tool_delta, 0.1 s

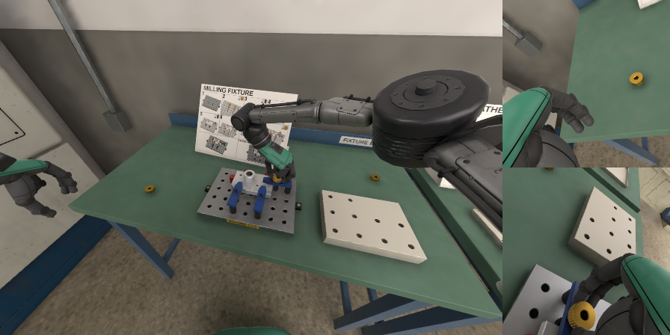R 90 384 398, 1 100 0, 94 -1 -35, 23, tips 11 26 124, 25 63 125, 7 66 125, -10 43 56, -22 42 51. L -430 302 235, 0 100 0, 20 0 -98, 50, tips 15 -15 125, 23 -79 126, 6 -79 125, -10 -40 66, -21 -39 60. Base. Head -2 35. Camera 472, 0 66 75, 100 0 0

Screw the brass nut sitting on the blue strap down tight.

R500500500500499506485t508528490i498489496m499486494r500500500l500500500 L500500500500500500499t500500500i500500500m500499500r500500500l500500500 B500500500
